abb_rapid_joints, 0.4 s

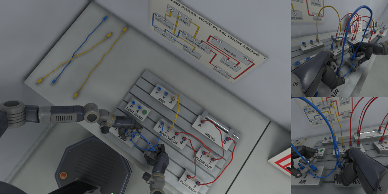R joints 25 -22 32 94 72 -68 -33, 301 -311 56, 36 64 -68, 87 -50 -1, 9, tips 17 29 106, 18 64 108, 7 43 74, -10 41 66, -21 39 59. L joints 7 33 -83 66 81 -26 4, 323 -218 66, -50 -53 -68, -72 69 0, 10, tips 17 -29 106, 18 -65 107, 6 -43 74, -10 -40 66, -21 -39 59. Torso joints 718. Base. Camera 294 -284 1237, 19 7 -98, 35 -94 0
T_ROB_R: MoveAbsJ [25.4,-22.5,32.4,93.6,72.2,-68.1,-33.0], vmax, fine, tool0;
T_ROB_R: g_MoveTo 9.3;
T_ROB_R: Set_thumb [17.5,29.5,106.5];
T_ROB_R: Set_index [17.6,64.5,107.7];
T_ROB_R: Set_middle [6.7,43.1,74.5];
T_ROB_R: Set_ring [-9.7,40.5,66.2];
T_ROB_R: Set_little [-21.4,39.4,59.3];
T_ROB_L: MoveAbsJ [6.6,32.6,-83.3,66.5,80.6,-26.5,3.9], vmax, fine, tool0;
T_ROB_L: g_MoveTo 9.8;
T_ROB_L: Set_thumb [17.3,-29.4,106.3];
T_ROB_L: Set_index [17.5,-65.2,107.4];
T_ROB_L: Set_middle [5.8,-43.1,74.3];
T_ROB_L: Set_ring [-10.0,-40.5,65.8];
T_ROB_L: Set_little [-21.2,-38.9,59.5];
Set_torso [718.3];
Set_base [0.0,0.0,0.0];

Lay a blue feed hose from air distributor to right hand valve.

T_ROB_R: MoveAbsJ [25.3,-23.3,33.3,100.0,70.8,-70.5,-27.8], vmax, fine, tool0;
T_ROB_R: g_MoveTo 0.8;
T_ROB_R: Set_thumb [17.5,34.1,106.5];
T_ROB_R: Set_index [19.0,56.0,107.7];
T_ROB_R: Set_middle [6.6,43.1,74.6];
T_ROB_R: Set_ring [-9.8,40.4,65.5];
T_ROB_R: Set_little [-20.8,39.5,58.6];
T_ROB_L: MoveAbsJ [8.2,34.3,-84.7,70.1,77.3,-27.8,10.0], vmax, fine, tool0;
T_ROB_L: g_MoveTo 3.1;
T_ROB_L: Set_thumb [17.2,-32.5,106.2];
T_ROB_L: Set_index [17.7,-58.4,107.5];
T_ROB_L: Set_middle [5.8,-43.2,74.5];
T_ROB_L: Set_ring [-10.1,-40.7,65.8];
T_ROB_L: Set_little [-20.9,-38.9,59.5];
Set_base [0.2,0.0,0.0];
